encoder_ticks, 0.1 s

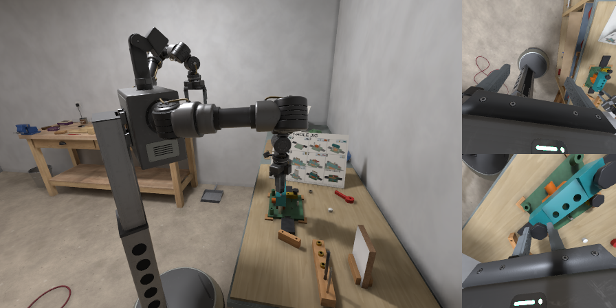R joints 95 43 -115 106 -69 -3 -138, 492 -322 164, 1 -2 -100, 94 34 0, 32. L joints 149 41 -112 133 -73 44 -144, 359 260 488, 1 0 -100, 57 -82 0, 110. Torso joints 888. Base. Camera -112 -998 691, 44 82 -37, 87 -49 -5
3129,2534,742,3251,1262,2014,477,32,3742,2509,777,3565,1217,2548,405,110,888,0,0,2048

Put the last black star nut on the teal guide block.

3123,2530,739,3246,1265,2007,471,0,3743,2510,778,3565,1217,2548,406,110,888,0,0,2048
